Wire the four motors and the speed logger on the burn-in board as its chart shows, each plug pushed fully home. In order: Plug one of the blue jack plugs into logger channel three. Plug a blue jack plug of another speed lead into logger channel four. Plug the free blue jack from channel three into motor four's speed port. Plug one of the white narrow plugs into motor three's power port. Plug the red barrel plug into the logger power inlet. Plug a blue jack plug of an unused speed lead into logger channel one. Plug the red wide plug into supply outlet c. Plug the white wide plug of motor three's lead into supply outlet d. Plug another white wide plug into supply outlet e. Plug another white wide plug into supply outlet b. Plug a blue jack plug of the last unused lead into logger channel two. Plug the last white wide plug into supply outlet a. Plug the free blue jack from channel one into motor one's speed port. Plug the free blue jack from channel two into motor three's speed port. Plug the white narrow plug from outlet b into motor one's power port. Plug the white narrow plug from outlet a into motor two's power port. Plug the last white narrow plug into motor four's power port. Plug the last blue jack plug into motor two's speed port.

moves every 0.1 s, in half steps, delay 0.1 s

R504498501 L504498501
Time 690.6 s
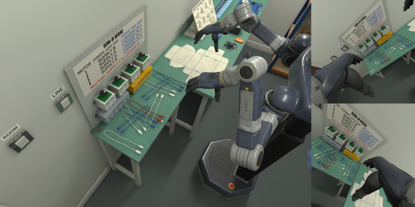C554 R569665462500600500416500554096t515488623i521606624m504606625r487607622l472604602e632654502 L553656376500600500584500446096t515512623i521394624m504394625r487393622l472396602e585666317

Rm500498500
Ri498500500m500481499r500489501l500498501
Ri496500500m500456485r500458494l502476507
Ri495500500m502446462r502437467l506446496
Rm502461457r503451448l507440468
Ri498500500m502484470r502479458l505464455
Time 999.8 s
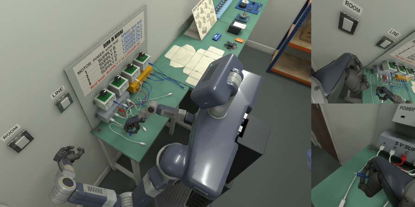C554 R469788401489587453404502526000t518535606i519555608m507544563r490541557l479541551e575758402 L419711340537548580593474473011t517472606i517434608m507457574r490460566l479461560e478738286

R532402532494538490500t500509496i501492495r500501499
R534410543492544491500t501510495i502490494
R535420552491548489500t501511494i502489493r500501499
R533434562491550489500t502513493i500488492
R533444569490552490500t503514492i498488492
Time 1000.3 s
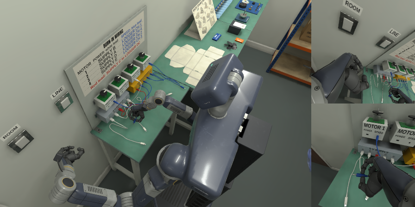C554 R477763412478586454423513562000t516535607i522555608m507545563r490543556l478542551e574758403 L420711340537548580593474473011t517472606i517434608m507457574r490460566l479461560e478738286

R531454574490554490500
R529462578490554490500
R528470581489554493500
R526476584489554493500
R525482587488554495500
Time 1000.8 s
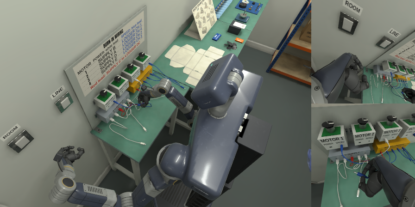C554 R484753433461583460465526590000t517536606i519555608m507545563r490543556l478542551e566757408 L419711340537548580593474473011t517472606i517434608m507457574r490460566l479461560e478738286

R523486591488552495500e471492533
R522492594489550497500t502510495i502491495
R518494596489550497500t502508496i502492496
R517500597490550499500t502506497i501494497
R513504599491546501500
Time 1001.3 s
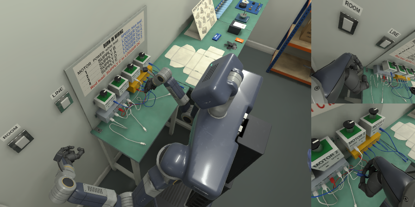C554 R489750459447581474512538592000t518535606i520555608m507545563r490543556l478542551e557754416 L420711340536548580593474473011t517472606i517434608m507457574r490460566l479461560e478738286

R507508593491542501500t501507497i500493496
R502510580492536502500
R495510563494528501500t501508496i502492495
R489512545497522502500t501510495i502491494
R490510527498516501500t501509496i502492495
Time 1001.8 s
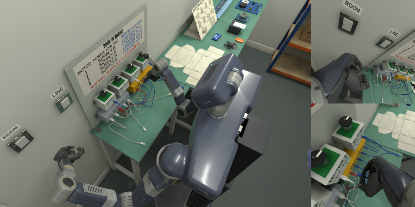C554 R489753482440579487541545579000t518535606i519555608m507545563r490543556l478542551e551750423 L420711340536548580593474473011t517472606i517434608m507457574r490460566l479461560e478738286

R492508514500510500500t501506497i501494496
hold
R500500500
hold
hold
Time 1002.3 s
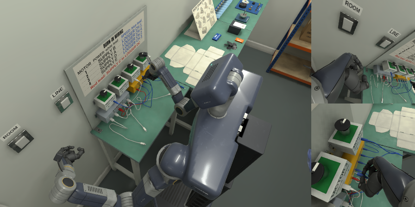C554 R487754485439579490546545576000t518535606i519555608m507545563r490543556l478542551e550749424 L420711340537548580593474473011t517472606i517434608m507457574r490460566l479461560e478738286

R498500504498500497500
R492500507495498491500
R489502509494498490500
R491502508495498491500
R493500504
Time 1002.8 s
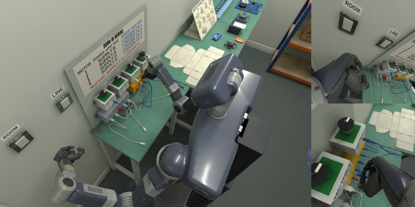C554 R485755486444582487548545575000t518535606i519555608m507545563r490543556l478542551e546746427 L419711340537548580593474473011t517472606i517434608m507457574r490460566l479461560e478738286

R496498505
R498498504500500500500
R498498504
hold
R498500501
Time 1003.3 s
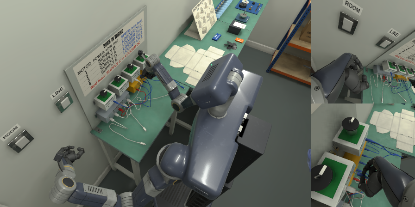C554 R483755487445582486548545575000t518535606i519555608m507545563r490543556l478542551e545745428 L420711340536548580593474473011t517472606i517434608m507457574r490460566l479461560e478738286

R498500501
R498498501
R500496500502502503500
R501496502504504507500
R501496502504504507500
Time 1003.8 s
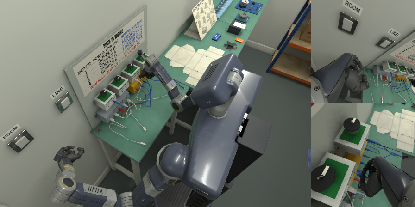C554 R482755488444582487548545575000t518535606i519555608m507545563r490543556l478542551e545745428 L420711340537548580593474473011t517472606i517434608m507457574r490460566l479461560e478738286

R503494501504504507500
R503494501503502505500t501508497i501492496
Rt501506497i501493496
Rt501507497
Rt501506497i501493496
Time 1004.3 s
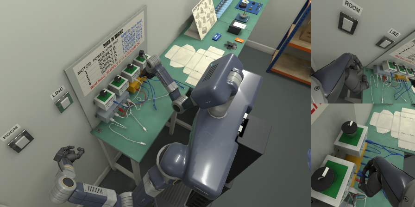C554 R482754488440580491548545575000t518535606i519555608m507545563r490543556l478542551e546746427 L420711340537548580593474473011t517472606i517434608m507457574r490460566l479461560e478738286

Rt501508496i501492495
Rt501506497i501493496
hold
Rt502508496i502492495
Rt502511494i502489493r499500500
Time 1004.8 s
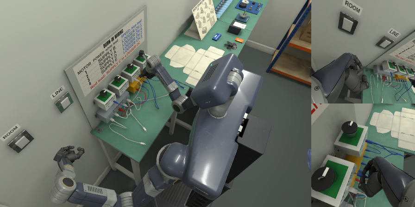C554 R482754488440580491548545575000t518535606i519555608m507545563r490543556l478542551e546746427 L420711340537548580593474473011t517472606i517434608m507457574r490460566l479461560e478738286

R498500501i502488493
R495498503t502514492i501486490
R489496502t502516491i499483488
R489498502t504518489i502481486
R490500503t504520487i504480485
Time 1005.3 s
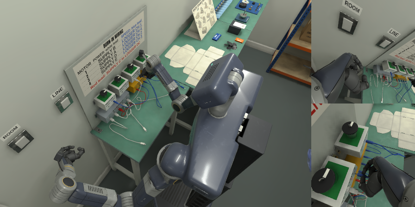C554 R482754489440580491548545575000t517536606i519556609m507545563r489543556l478541551e545746427 L420711340536548580593475473011t517472606i517434608m507457574r490460566l479461560e478738286

R490500506t505522485i505478483
R490498506t505523484i505477482
R488496507501500502500
R488498507t505523485
R488498507
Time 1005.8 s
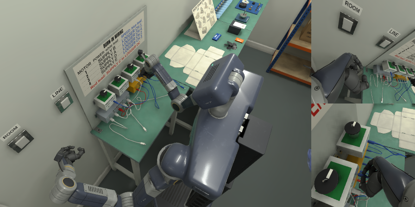C554 R480754489440580491549545575000t516536606i518556609m507545563r489543556l478541551e544745428 L420711340536548580593475473011t517472606i517434608m507457574r490460566l479461560e478738286

hold
hold
hold
R498498501t504517490i504483488
R501498502t501505498i501494497
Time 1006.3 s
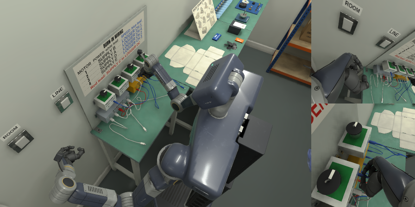C554 R479754490440579491548545575000t516536606i519556609m507545563r489543556l478541551e544745428 L420711340536548580593475473011t517472606i517434608m507457574r490460566l479461560e478738286

R503498501t500499500i500501500
Rt500498500i500502500
R503492498t500496500i500504500
R507484496t500495501i499505500m500500501
R513474495t501496500i499507499m500499505r500499502l500499501
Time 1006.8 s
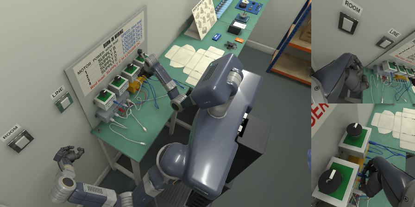C554 R479752490440579491548545575005t516532606i518560609m507545563r489543556l478541551e543745428 L419711340536548580593474473011t517472606i517434608m507457574r490460566l479461560e478738286

R522466490i499504499m500500506r500498506l500498505
R534466483t501500500m500500506r500499505l500499504
R541470474500498500500m500500506l501499506
R538482462500488500500t501500500r501498503
R532494447503476498500i500499500m500500503r501498504l501499504
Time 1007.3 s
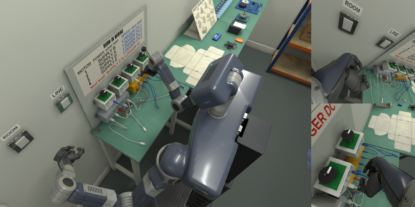C554 R488744483440579489545545577008t517531606i518564608m507544573r490540562l478539558e546746427 L420711340537548580593474473011t517472606i517434608m507457574r490460566l479461560e478738286

R524508421506466499500
R516518400507460500500
R512524394508454502500r500501501
R507530397508452502500
R502534404508448502500
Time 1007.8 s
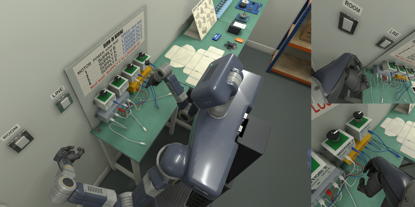C554 R492750457447581473512538592008t518530606i518563608m507544574r491540565l479539560e560755413 L420711340537548580593474473011t517472606i517434608m507457574r490460566l479461560e478738286

R500536412509444504500
R499536418509442504500
R498538425509440504500
R499538434508438507500
R497538444508436507500
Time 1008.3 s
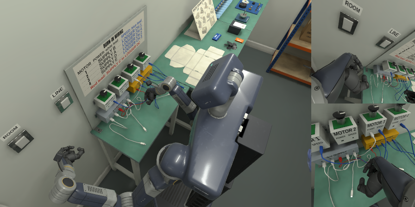C554 R491760434465582455458529586008t518530606i518563608m507544574r491540566l479539560e575758402 L420711340537548580593474473011t517472606i517434608m507457574r490460566l479461560e478738286

R497540451508436507500
R497540455507436508500
R497540463508434509500
R495542468508434509500
R496542472506434510500
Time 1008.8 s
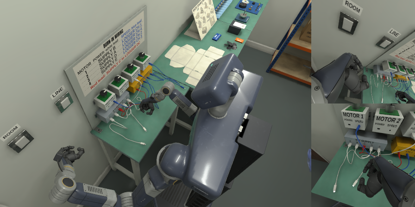C554 R491771422488584448416520551008t518530606i518563608m507544574r491540566l479539560e578758399 L419711340537548580593474473011t517472606i517434608m507457574r490460566l479461560e478738286

R496544477504434511500
R496546481504436511500
R496546486503436512500
R497550490503434512500
R496554493502436511500
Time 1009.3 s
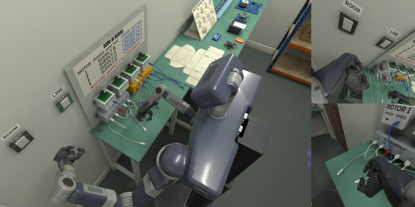C554 R490785417514586452401508486008t518530606i518563608m507544574r491540566l479539560e570757406 L419711340536548580593474473011t517472606i517434608m507457574r490460566l479461560e478738286

R496552498502442511500
R497548499501450509500
R498542501500460507500
R500534500499470505500e476490530
R500522500499480505500
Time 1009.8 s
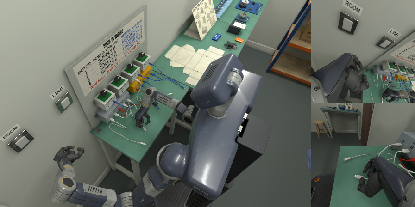C554 R489798416527588460417501445008t518530606i518563608m507544574r491540566l479539560e561755415 L419711340537548580593474473011t517472606i517434608m507457574r490460566l479461560e478738286

R501514502500486504500
hold
R503500501
hold
hold
R500504496
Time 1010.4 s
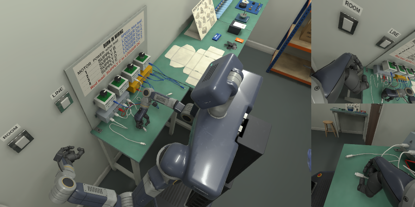C554 R489800417528588462420499439008t518530606i518563608m507544574r491540566l479539560e559754416 L420711340537548580593474473011t517472606i517434608m507457574r490460566l479461560e478738286

R499508491499500498500
R499508491
R500508496
R501512497
R502516499
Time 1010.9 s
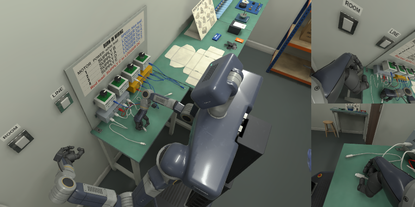C554 R488803415529588462420500439008t518530606i518563608m507544574r491540566l479539560e559754416 L419711340537548580593474473011t517472606i517434608m507457574r490460566l479461560e478738286

R503516501
R503512501
R503506501
hold
hold
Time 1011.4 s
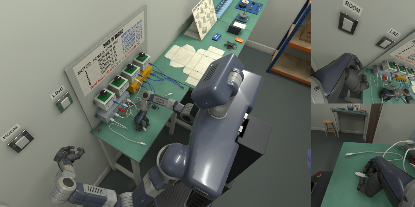C554 R488805415529588462421500439008t518530606i518563608m507544574r491540566l479539560e559754416 L420711340536548580593475473011t517472606i517434608m507457574r490460566l479461560e478738286

Rt499504500i500496500
Ri500495500
Rt499505500
Ri501495500
Ri500495500
Rt499499500i500499500
Rt500503497i501496497m500500499r499500499l500501499
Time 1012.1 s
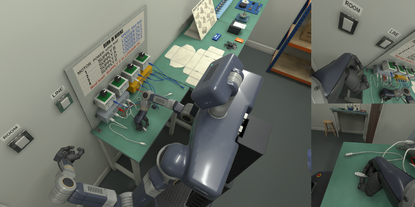C554 R488805415529588462420500439003t518533606i518558608m507544574r491540566l479539560e559754416 L420711340537548580593474473011t517472606i517434608m507457574r490460566l479461560e478738286

Rt501509495i502491495m500500497r499500497l500500497
Rt501513493i502488493r500500497l501500497
R504498500t501512494m500500497r500500497l501501497
R503494501t501513494i503487494m500500497r500500497l501501497
R503488501t500511495i502489495m500500497r500500497
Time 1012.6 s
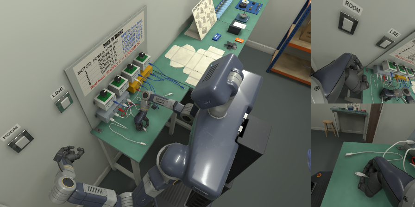C554 R488805415529588462420500439001t518534606i518558607m507544569r490540561l479540555e559754416 L419711340537548580593474473011t517472606i517434608m507457574r490460566l479461560e478738286

R503480501t500507497i502493497m500500497r500500497l500500498
R503476501t500505498i501494497m500500497r500501497l500500498
R502472499m500500497l500500498
R499464494498506501500m500500497l500501498
R492454486498514501500r500501499
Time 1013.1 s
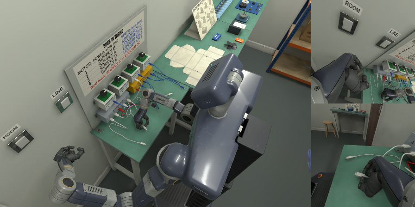C554 R488798414528588461419499441002t518534606i518557608m507544565r490541557l479540552e560754416 L419711340537548580593474473011t517472606i517434608m507457574r490460566l479461560e478738286

R481442472500522500500m500501498
R472434459500528500500
R463428448501534502500r499501499l500501499
R457428442501540502500
R457432446500548500500
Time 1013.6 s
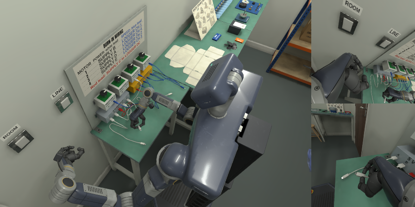C554 R478780402515588456406499467002t518534606i518557608m507545563r490542556l478542551e563756410 L420711340537548580593474473011t517472606i517434608m507457574r490460566l479461560e478738286

R460436454498554501500r500501500
R461444465499558503500t500507497i501493496
R467452475500560500500t501508496i502492495
R473458486500560500500t501510495i502490494
R474462492500562500500t501511494i502489493
